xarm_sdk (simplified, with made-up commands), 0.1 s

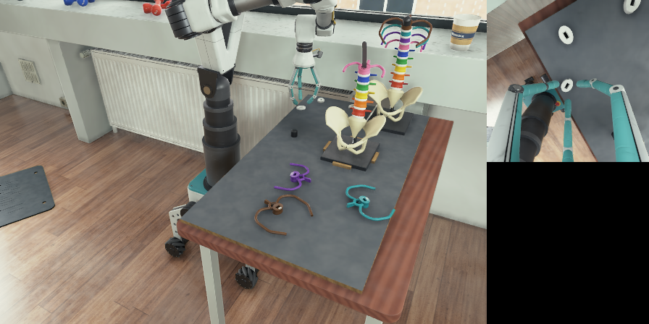R 290 173 791, 0 0 -100, 56 -83 0, 43, tips 0 -28 200, 24 14 199, -24 14 200. Base. Camera 816 -1170 1451, -43 71 -55, 87 50 -4
arm.set_servo_cartesian([290.2, 172.9, 790.8, -180.0, 0.2, 34.0])
arm.set_gripper_position(208)
arm.move_thumb(0.0, -27.5, 199.6)
arm.move_index(24.2, 13.7, 199.4)
arm.move_middle(-24.1, 14.1, 199.9)
base.move(0.0, 0.0, 0.0)

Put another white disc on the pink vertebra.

arm.set_servo_cartesian([290.3, 174.4, 783.1, -179.9, 0.2, 36.5])
arm.move_thumb(0.0, -27.6, 199.5)
arm.move_index(24.3, 13.7, 199.3)
arm.move_middle(-24.2, 14.1, 199.9)
base.move(0.0, 0.1, 0.0)
